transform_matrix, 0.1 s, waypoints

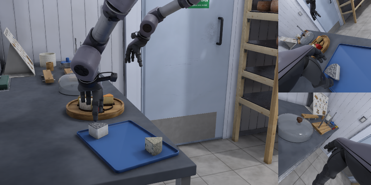R 617 82 148, 0 0 -100, 100 0 0, 96, tips 15 -12 123, 26 105 124, 5 106 125, -16 106 122, -40 102 103. L 208 501 90, 0 0 -100, -84 54 0, 64, tips 15 -7 125, 24 -86 126, 5 -86 125, -11 -40 66, -27 -38 59. Base. Camera -706 953 466, 79 -54 -29, -56 -83 0
right matrix: 0.000 1.000 0.000 0.617 1.000 0.000 0.000 0.082 0.000 0.000 -1.000 0.148; gripper: 0.096; thumb: 0.015 -0.012 0.123; index: 0.026 0.105 0.124; middle: 0.005 0.106 0.125; ring: -0.016 0.106 0.122; little: -0.040 0.102 0.103
left matrix: -0.544 -0.839 0.001 0.208 -0.839 0.544 0.001 0.501 -0.002 -0.001 -1.000 0.090; gripper: 0.064; thumb: 0.015 -0.007 0.125; index: 0.024 -0.086 0.126; middle: 0.005 -0.086 0.125; ring: -0.011 -0.040 0.066; little: -0.027 -0.038 0.059
base: 0.000 0.000 0.000

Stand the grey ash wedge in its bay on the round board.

right matrix: 0.000 1.000 0.000 0.617 1.000 0.000 0.001 0.083 0.001 0.000 -1.000 0.148
left matrix: -0.543 -0.840 0.002 0.209 -0.840 0.543 0.002 0.502 -0.002 0.000 -1.000 0.058; thumb: 0.015 -0.008 0.125; index: 0.024 -0.087 0.126
